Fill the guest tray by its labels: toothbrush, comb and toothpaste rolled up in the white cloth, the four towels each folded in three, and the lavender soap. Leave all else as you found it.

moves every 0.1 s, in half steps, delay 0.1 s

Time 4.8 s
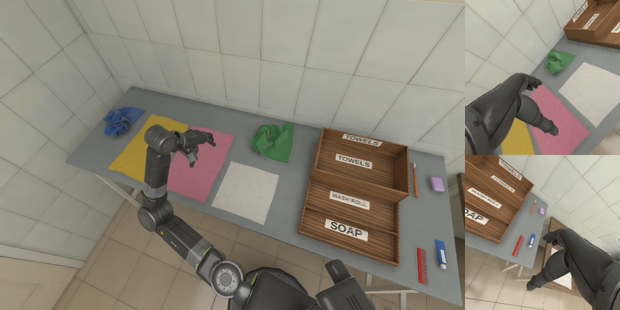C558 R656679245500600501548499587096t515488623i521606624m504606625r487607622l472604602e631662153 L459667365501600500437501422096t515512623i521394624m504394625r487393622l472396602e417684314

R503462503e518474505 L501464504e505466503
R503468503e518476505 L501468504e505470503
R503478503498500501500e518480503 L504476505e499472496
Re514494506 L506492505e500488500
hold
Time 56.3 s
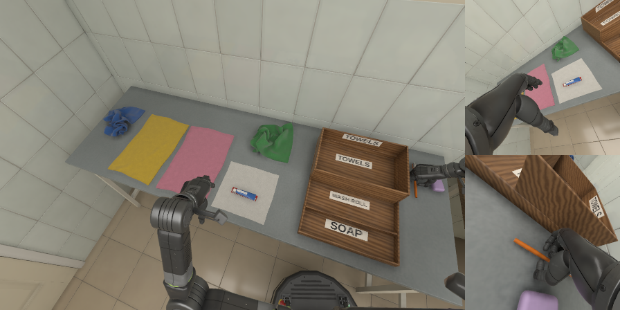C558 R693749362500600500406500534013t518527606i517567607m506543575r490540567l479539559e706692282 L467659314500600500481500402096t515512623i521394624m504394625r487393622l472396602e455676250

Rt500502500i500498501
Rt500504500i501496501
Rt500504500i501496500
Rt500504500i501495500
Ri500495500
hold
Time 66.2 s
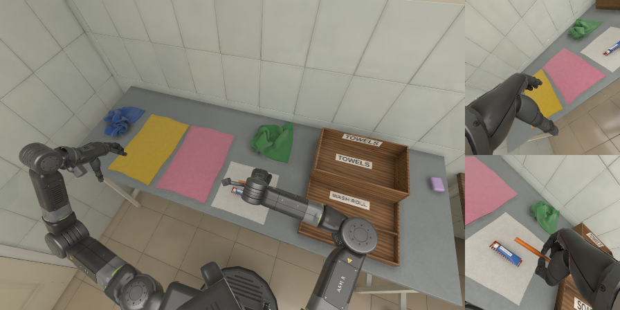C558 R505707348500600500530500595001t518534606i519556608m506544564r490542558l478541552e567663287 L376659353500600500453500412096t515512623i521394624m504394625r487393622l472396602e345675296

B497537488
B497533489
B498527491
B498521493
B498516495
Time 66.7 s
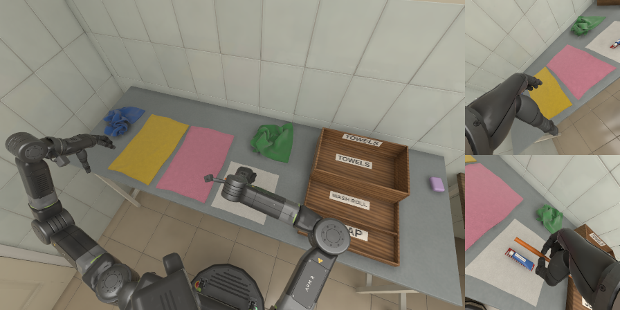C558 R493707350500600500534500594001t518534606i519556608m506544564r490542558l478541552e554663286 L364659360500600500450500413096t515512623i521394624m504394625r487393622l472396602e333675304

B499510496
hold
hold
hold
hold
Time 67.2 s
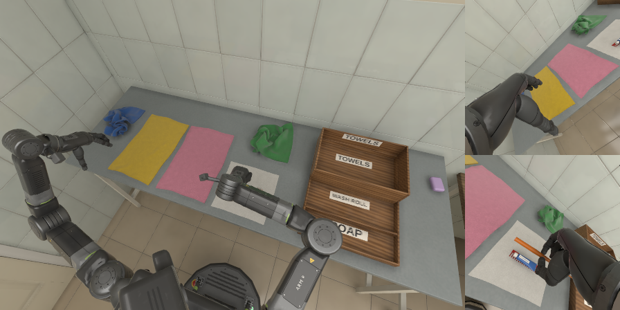C558 R490707351500600500535500594001t518534606i519556608m506544564r490542558l478541552e551663286 L362659362500600500449500414096t515512623i521394624m504394625r487393622l472396602e329675306

hold
R497526497508500498500
R498554494513500496500
R502566493517502493500
R500566494517502493500
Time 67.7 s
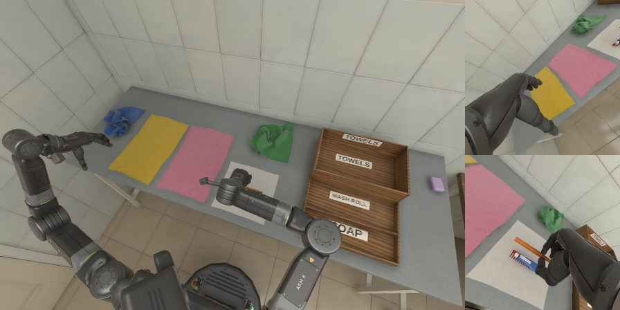C558 R489713351502600505535495594001t518534606i519556608m506544564r490542558l478541552e551667287 L361660362500600500449500414096t515512623i521394624m504394625r487393622l472396602e329675306

R498566494517500495500e497534505
R498566494517500495500e494534506
R498566494517500493500e492538507
R498562494515502493500e492542507
R499536496510502497500e492526507
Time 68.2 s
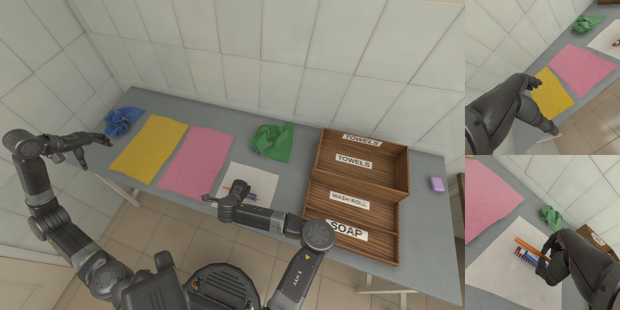C558 R489731351508598520534478591001t518534606i519556608m506544564r490542558l478541552e550677288 L362659362500600500449500414096t515512623i521394624m504394625r487393622l472396602e329675306

R499512496e497508503
R501498497
hold
hold
hold
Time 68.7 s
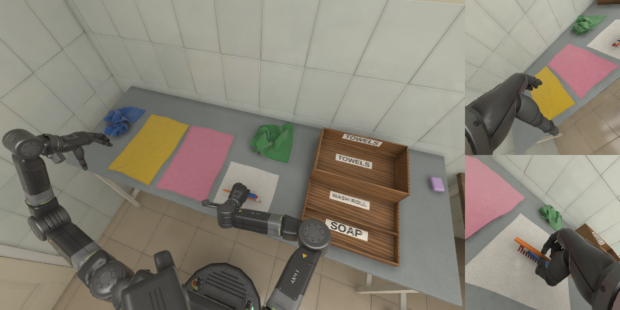C558 R489736350510597524535474590001t518534606i519556608m506544564r490542558l478541552e549680289 L362659362500600500449500414096t515512623i521394624m504394625r487393622l472396602e329675306

hold
R504498499
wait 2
Rt501503499
hold
R501502497
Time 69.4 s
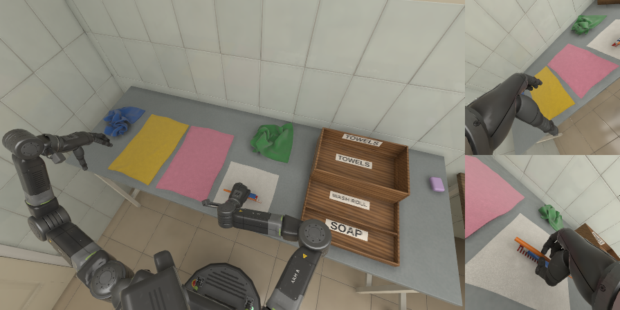C558 R489736351510597524535474590001t518534606i519556607m506544564r490542558l478541552e550680288 L362659362500600500449500414096t515512623i521394624m504394625r487393622l472396602e329675306

R501512497
R502518499
R500520500
R500522500
R502520499
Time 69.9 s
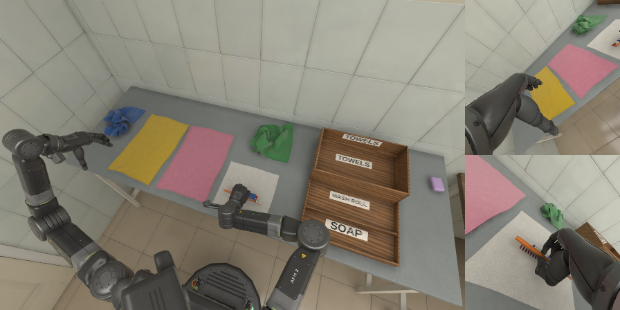C558 R489741351509597524535474590001t518534606i519556607m506544564r490542558l478541552e549683289 L362659362500600500449500414096t515512623i521394624m504394625r487393622l472396602e329675306

R502518499
R501520497
R501516497
hold
hold
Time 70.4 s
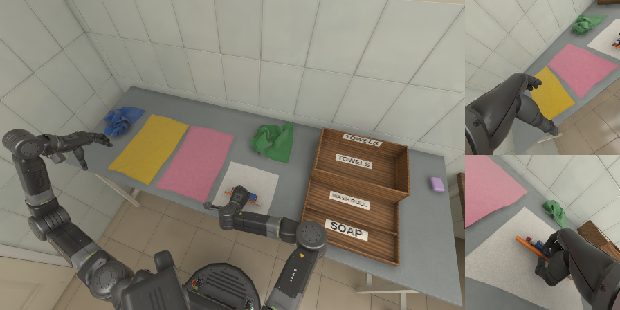C558 R489745351510597524535474590001t518534606i519555607m506544564r490542558l478541552e549686289 L362659362500600500449500414096t515512623i521394624m504394625r487393622l472396602e329675306

R501500497
hold
hold
R501500496t500503499i500497498
Rt500501500i500499500e497494503
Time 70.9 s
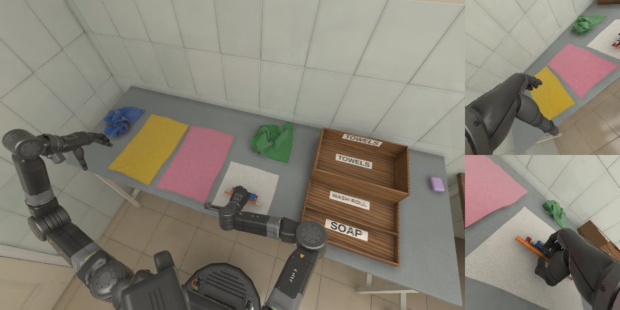C558 R489745351509597524535474590001t518534606i519556607m506544564r490542558l478541552e549686288 L362659362500600500449500414096t515512623i521394624m504394625r487393622l472396602e329675306

Rt500499500i500501500
Rt500498500
R501498497t500498500i500502500
Rt500497500i500503500
Rt500496500i499505500
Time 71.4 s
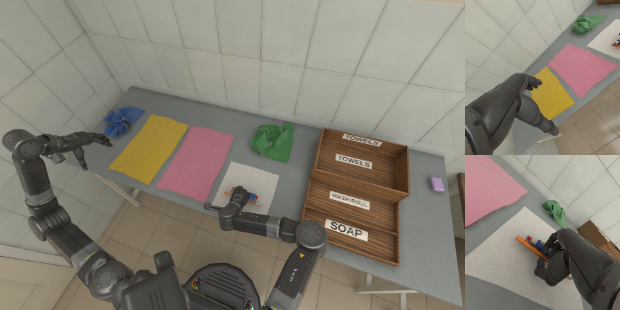C558 R489745350510597524535474590004t518532606i519557607m506544564r490542558l478541552e549685289 L362659362500600500449500414096t515512623i521394624m504394625r487393622l472396602e329675306

Rt500498500i499505500
Ri500503500
R501492497i500503500m500499503r500500502l500499502
R499478498m500500506r500500504l501498503
R499468498t499499500i499503500m500500506r500499503l501498505
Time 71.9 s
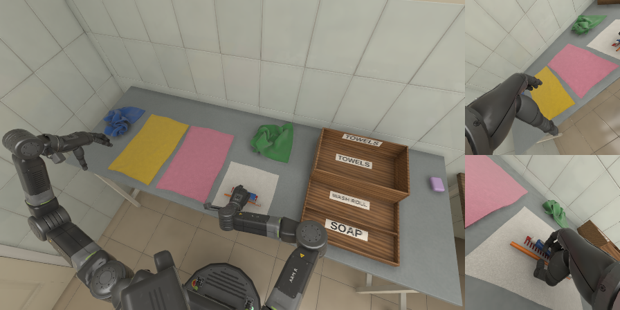C558 R489744350509597524535474590009t518530606i518563607m506544566r490542559l478541553e549685289 L362659362500600500449500414096t515512623i521394624m504394625r487393622l472396602e329675306

R501466496m500500506r500500502l500500503
R501466496t499498500i499502500m500499504r500500502l500500503
R501464496r500500502l500500503
R511464488498498501500t500495500i500504500m500500502r500500502l500500502e514472491
R534466475490492503500t500496500r500500502l501500502e537468472
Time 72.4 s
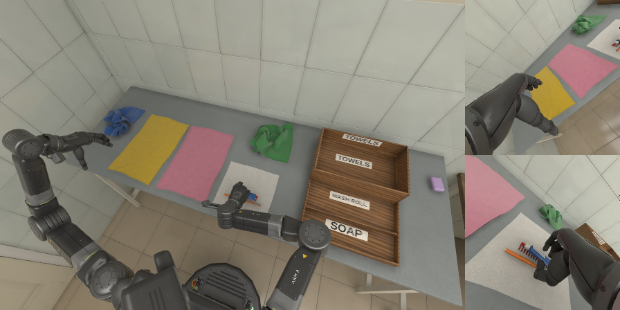C558 R490735349509597524534475590013t517527606i517567608m506543573r490542563l478539558e551679288 L362659363500600500449500414096t515512623i521394624m504394625r487393622l472396602e329675306

R554468464485490505500t499496500i499504500e557468453
R559470461483488505500t499496500i499504500e560472444
R558468459483488505500t499496500i499505500r500499501e558472438 L503496497
R556466459483488505500t499495500i499505500e555472435
R556468459483488505500t500497500r500499501
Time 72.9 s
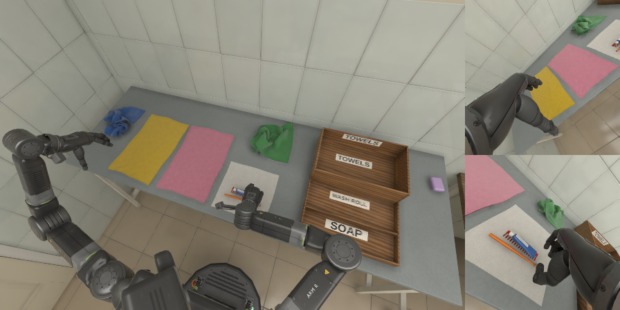C558 R504727339503599509525490596024t516520606i516574608m506544574r490541565l479539560e566671272 L362659362500600500449500414096t515512623i521394624m504394625r487393622l472396602e329675306

R557470461483488505500t499494502i499505501r500499501
R547474469487490504500
R526486483
hold
hold
